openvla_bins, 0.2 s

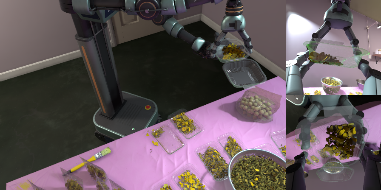R 356 -175 904, 12 85 50, 99 -15 1, 126, tips 0 -75 145, 12 75 146, -12 74 146. L 355 -184 938, 8 21 -97, -99 9 -7, 105, tips 0 65 146, 12 -60 147, -12 -54 147. Camera 1613, -10 -70 -71

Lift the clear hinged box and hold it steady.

128 128 128 128 128 128 237 128 128 128 128 128 128 128 128 128 128 128 128 128 128 128 182 128 128 128 128 128 128 128 128 128
